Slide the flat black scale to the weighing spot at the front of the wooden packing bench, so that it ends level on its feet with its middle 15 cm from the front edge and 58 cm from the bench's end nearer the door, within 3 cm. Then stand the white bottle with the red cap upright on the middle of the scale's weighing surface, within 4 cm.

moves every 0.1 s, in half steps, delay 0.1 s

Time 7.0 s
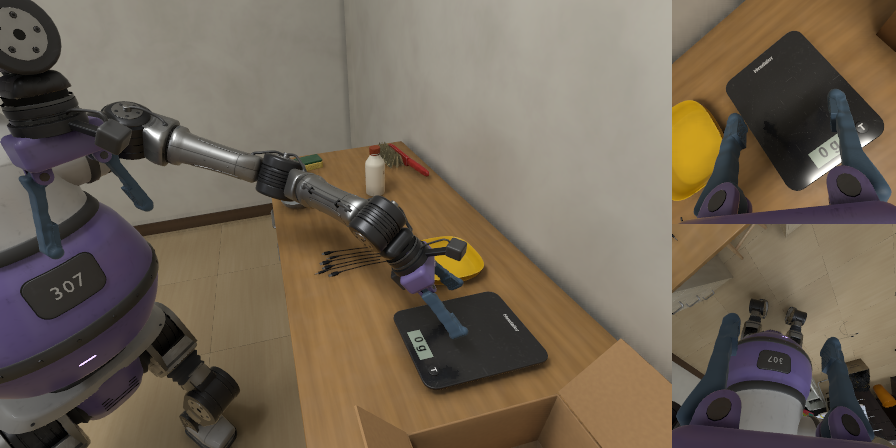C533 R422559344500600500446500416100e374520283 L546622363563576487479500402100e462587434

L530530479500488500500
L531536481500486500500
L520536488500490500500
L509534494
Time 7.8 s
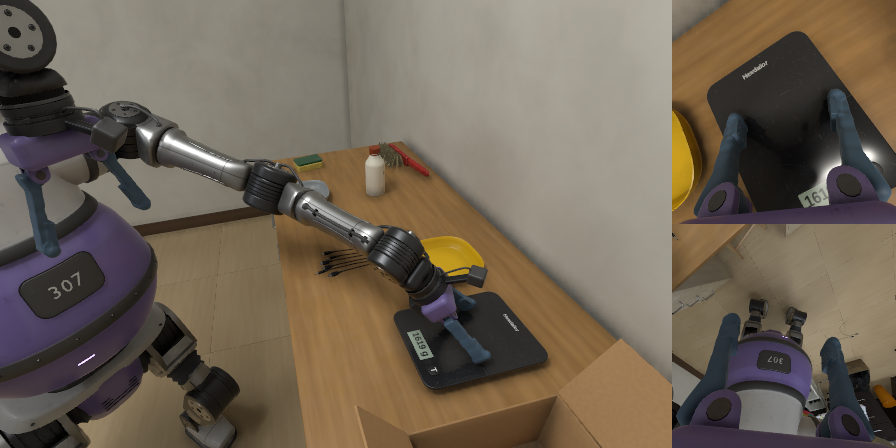C533 R422559345500600500446500416100e374520283 L552631359565575493489500401100e460585418

L433534483e495530534
L423532482e493530534
L423530482e493528526
L424528481
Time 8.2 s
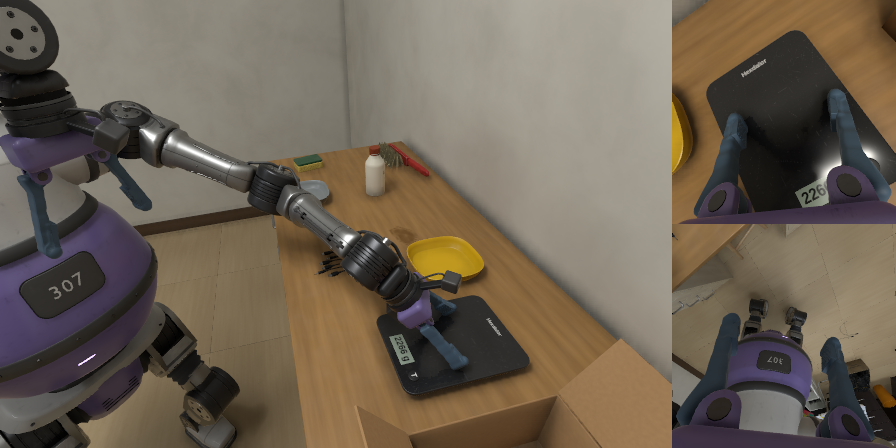C533 R422559345500600500446500416100e374520283 L541631356566575493489500401100e460590425

L431528482
L444526485
L463526491
hold
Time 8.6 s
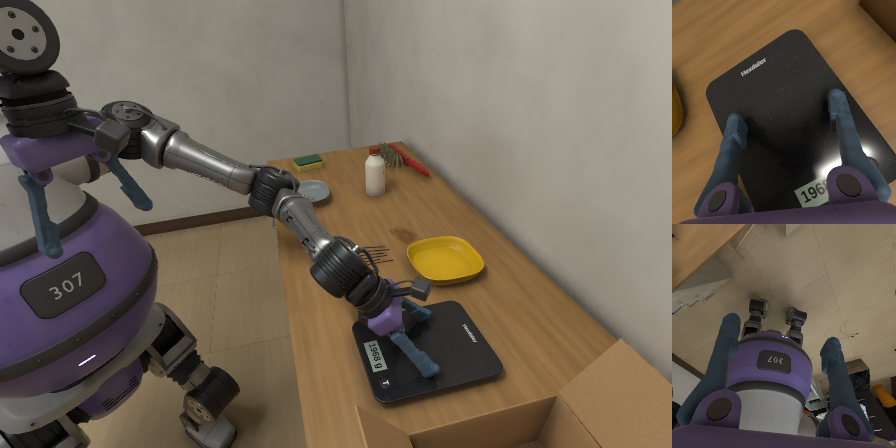C533 R422559345500600500446500416100e374520283 L530631353566575493489500401100e459593428

hold
L472526494
L455526491
L442526488
